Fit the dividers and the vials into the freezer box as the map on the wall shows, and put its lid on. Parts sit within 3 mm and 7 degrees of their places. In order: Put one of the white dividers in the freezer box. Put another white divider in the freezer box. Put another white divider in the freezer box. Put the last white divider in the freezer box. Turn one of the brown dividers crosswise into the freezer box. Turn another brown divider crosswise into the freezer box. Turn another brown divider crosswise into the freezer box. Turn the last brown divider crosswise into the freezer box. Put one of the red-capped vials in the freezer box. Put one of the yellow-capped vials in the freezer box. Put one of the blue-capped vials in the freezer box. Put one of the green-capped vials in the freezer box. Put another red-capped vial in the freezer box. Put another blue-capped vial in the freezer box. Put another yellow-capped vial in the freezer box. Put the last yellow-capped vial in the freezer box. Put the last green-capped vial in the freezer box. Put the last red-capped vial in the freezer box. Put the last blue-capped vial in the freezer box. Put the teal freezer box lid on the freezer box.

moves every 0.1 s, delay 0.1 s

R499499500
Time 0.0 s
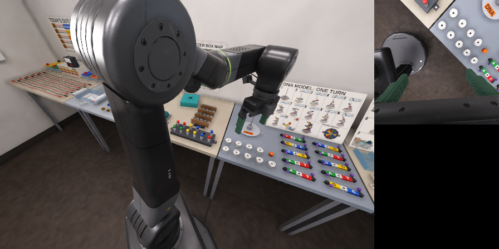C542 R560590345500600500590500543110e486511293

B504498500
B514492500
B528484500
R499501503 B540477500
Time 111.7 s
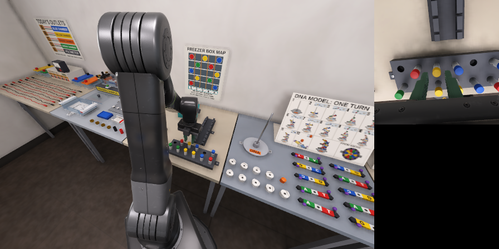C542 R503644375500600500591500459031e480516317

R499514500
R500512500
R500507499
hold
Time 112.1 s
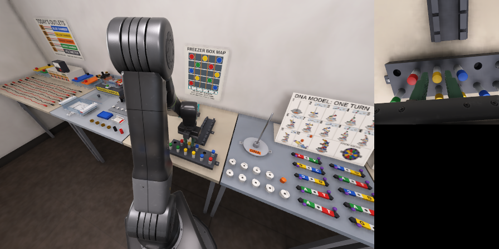C542 R503650375500600500591500459031e480518322

hold
R499499499500500500483
hold
hold
hold
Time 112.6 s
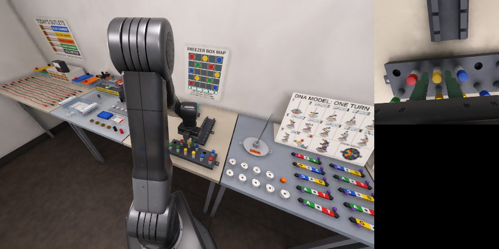C542 R503650375500600500591500459031e480518323

R500498499
R500493499
R500486500
R500475500
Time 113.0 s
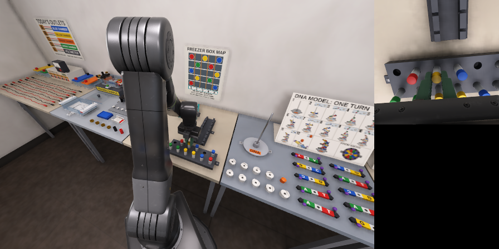C542 R503649375500600500591500459017e480518321

R498467501
R487465508
R475468517
R465479525
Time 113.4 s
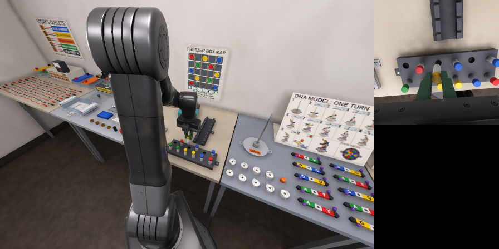C542 R501636377500600500591500459017e478514312

R459491529
R457498531
R457499531
R457500532
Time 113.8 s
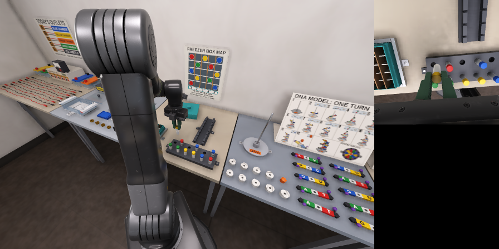C542 R484630389501600500591499459017e473516316

R457500531
R457500531
R457500531
R458500530
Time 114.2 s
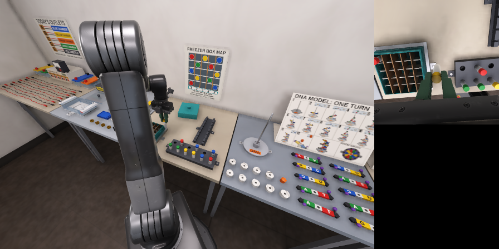C542 R465630403500600500591499459017e465520326

R460502528
R468505523
R478507516
R489507507
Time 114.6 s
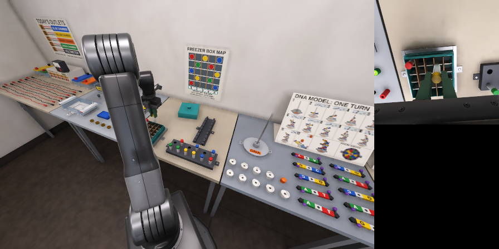C542 R448632415500600500591499459017e457527336

R497507501
R500505499
hold
hold
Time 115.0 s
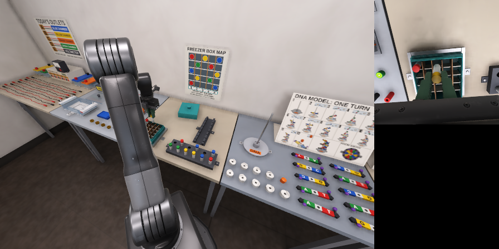C542 R445635417500600500591500459017e455529338

R501499499
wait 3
R501499498
hold
hold
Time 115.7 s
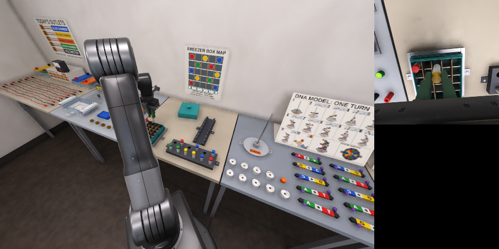C542 R445635417500600500591500459017e456529338

hold
R500504500
R499509500
R499516499
R500520499
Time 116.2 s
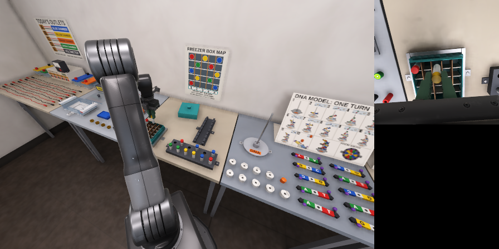C542 R445636417500600500591500459017e455529339

R500520499
R500517499
R500512499
R500508499
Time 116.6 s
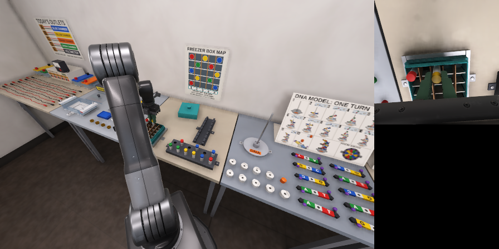C542 R445646417500600500591500459017e454532343

R500504499
hold
hold
R500499499500500500514
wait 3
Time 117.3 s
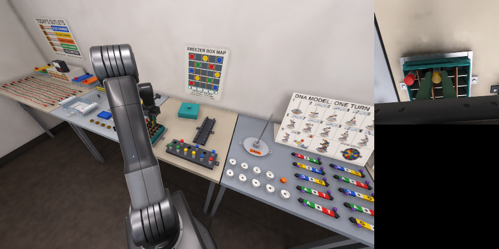C542 R445648417500600500591500459017e453533344

hold
hold
R501494499
R501484499
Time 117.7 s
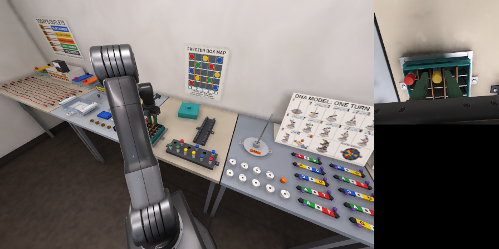C542 R445648417500600500591500459031e453533344

R508479494
R523479483
R535484475
R541492471
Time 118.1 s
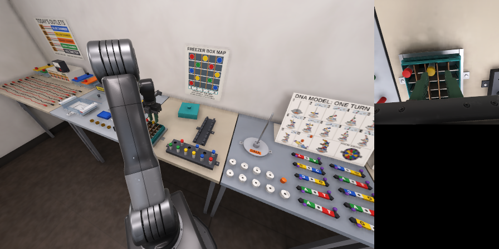C542 R450641414500600500591500459031e457528338

R542498470
R543499470
R543499469
R543499469
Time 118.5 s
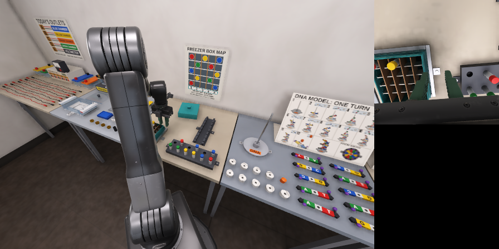C542 R468639402500600500591500459031e466522329

R543499469
R543500470
R542500470
R542499470
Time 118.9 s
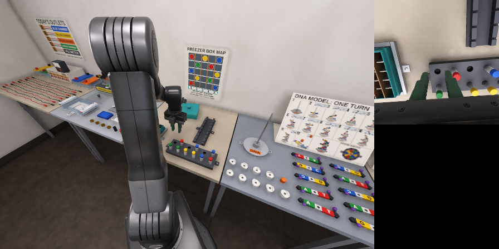C542 R487639389499600500591501459031e474518321

R542500470
R542502470
R536506474
R526509481
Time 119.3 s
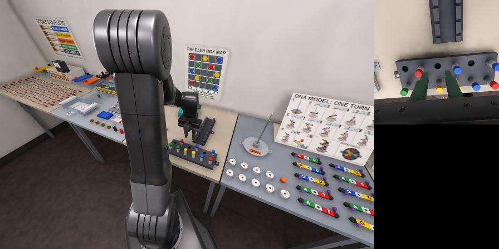C542 R506639376499600500591501459031e480515315

R515510489
R506509495
R501506499
R499503500
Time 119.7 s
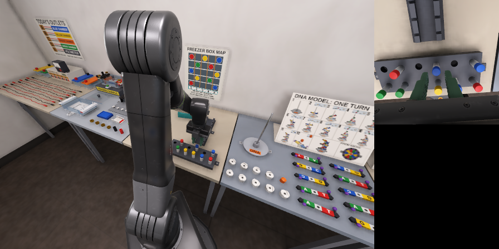C542 R514643370500600500591500459031e484516316

hold
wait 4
R499499500
hold
hold
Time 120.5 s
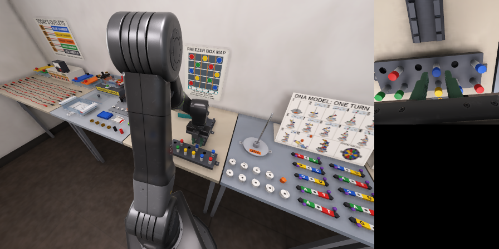C542 R513644370500600500591500459031e484516316

R499500499
hold
R499501500
R499506500
R500511499
R500513499
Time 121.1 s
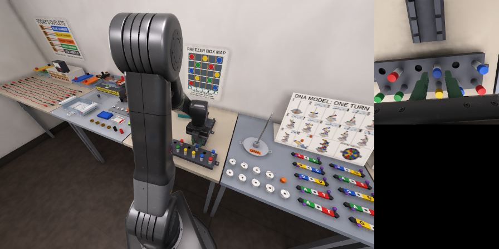C542 R513646370500600500591500459031e484517318

R499512499
R499507499
hold
hold
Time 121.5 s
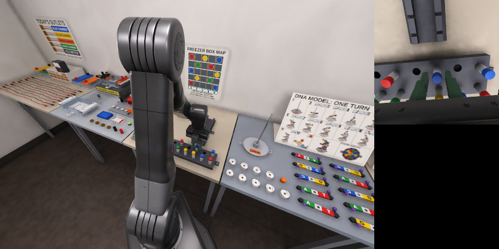C542 R513650370500600500591500459031e485518321

R500499500500500500483
hold
hold
R499500499
hold
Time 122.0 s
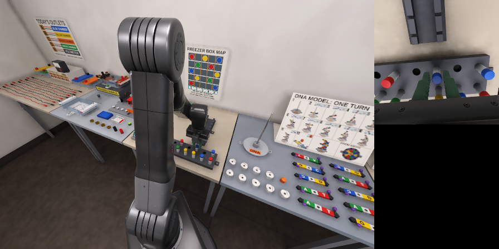C542 R513650370500600500591500459017e485518322

hold
R499499499
R499493499
R500486499
R500475499
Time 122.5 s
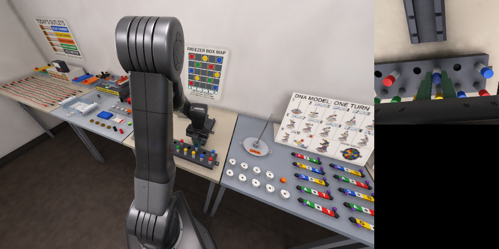C542 R513648370500600500591500459017e485518320

R498467501
R487464508
R475468517
R465479525
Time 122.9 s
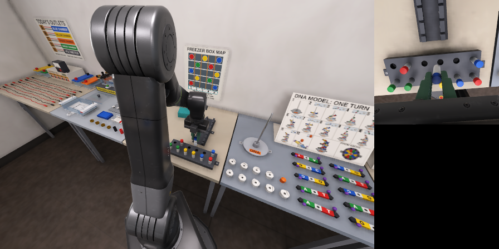C542 R509634373500600500591500459017e481514311

R460490529
R458497531
R458500531
R458500531
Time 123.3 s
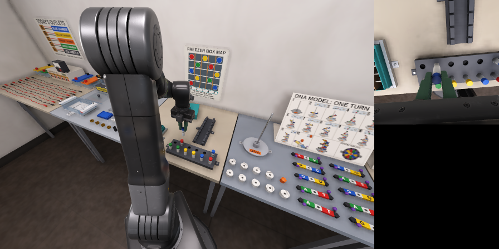C542 R492630386500600500591499459017e476515313

R457500531
R457500531
R458500531
R459501530
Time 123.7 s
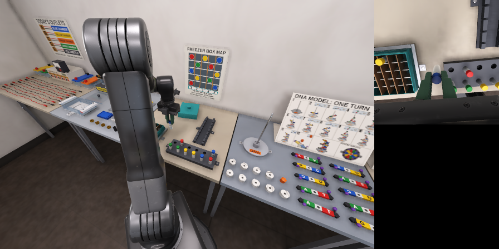C542 R476630398500600499591499459017e470518323

R461502528
R469505522
R478507515
R489508507
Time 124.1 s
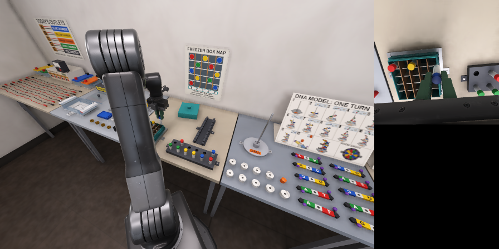C542 R458632411500600499591499459017e463524332

R497507502
R500505499
hold
hold
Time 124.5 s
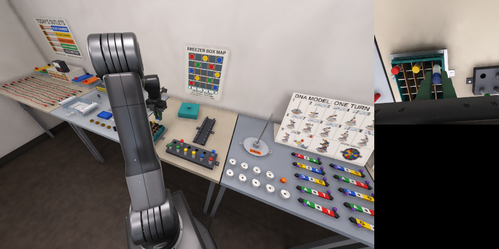C542 R456635412500600500591500459017e461525335

hold
hold
R501499499
hold
R501499499
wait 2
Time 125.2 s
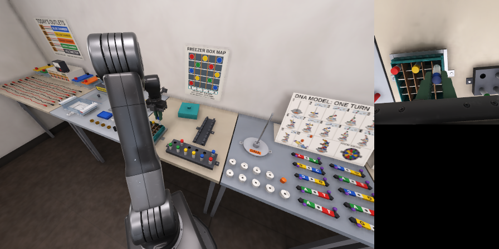C542 R457635412500600500591500459017e461525335

R500504499
R500509499
R500516500
R500520499
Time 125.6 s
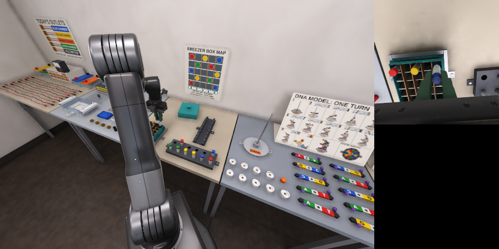C542 R457638412500600500591500459017e461526336

R500520499
R500516499
R500512499
R500508499
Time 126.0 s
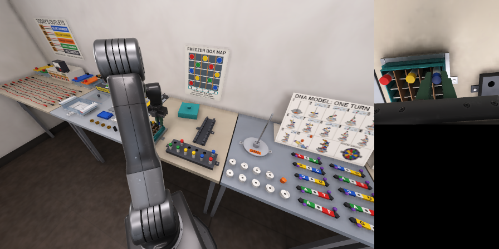C542 R457646412500600500591500459017e460529340

R500504499
hold
hold
hold
R500499499500500500514
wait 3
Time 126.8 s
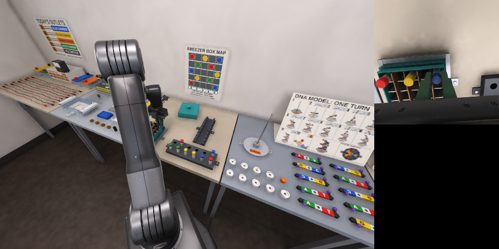C542 R457648412500600500591500459017e459530341

hold
hold
R500494499
R500484499
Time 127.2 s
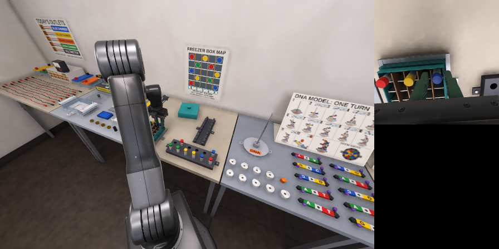C542 R457648412500600500591500459031e459530341

R504478491501500500500
R511479477
R517485464
R521492458
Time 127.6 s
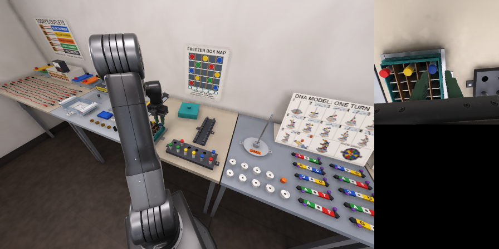C542 R459641408500600501591500459031e462525334

R522497457
R522499456
R521501457
R520503458
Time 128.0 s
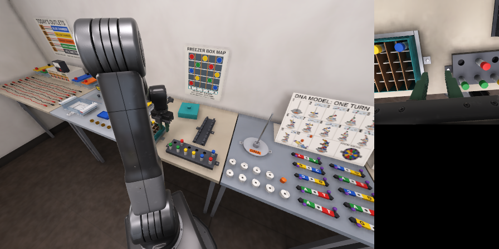C542 R468639389500600501591500459031e467518320

R518505464
R513508473
R507510484
R503509494
